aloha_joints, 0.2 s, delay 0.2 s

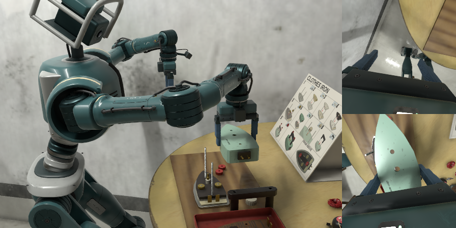R joints 102 36 -97 91 100 -90 -36, 498 -161 969, 1 0 -100, 100 1 1, 99. L joints 97 73 -77 126 -77 105 -126, 341 297 1009, 0 1 -100, 0 -100 -1, 110. Torso joints 343. Base. Camera 203 -1235 1467, 9 93 -35, 99 -10 -4
[1.691, 1.275, -1.339, 2.192, -1.336, 1.836, -2.191, 1.00, 1.789, 0.626, -1.692, 1.589, 1.742, -1.571, -0.623, 0.90, 0.343, 0.000, 0.000, 0.000]

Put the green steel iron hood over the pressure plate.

[1.693, 1.274, -1.338, 2.189, -1.334, 1.839, -2.191, 1.00, 1.839, 0.744, -1.709, 1.892, 1.774, -1.555, -0.444, 0.81, 0.341, 0.000, 0.000, 0.000]
